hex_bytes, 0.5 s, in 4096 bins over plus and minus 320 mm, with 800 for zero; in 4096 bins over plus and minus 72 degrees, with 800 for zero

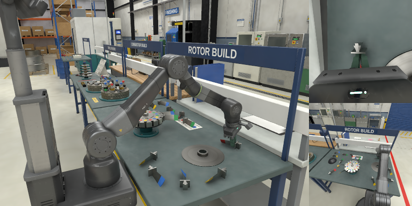R 404 573 1087, 16 97 18, -65 25 -72, 5. Base. Camera 593, -1 29 96, 100 3 0

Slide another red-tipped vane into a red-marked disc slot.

71D83B6D880588CA35FF6800800800
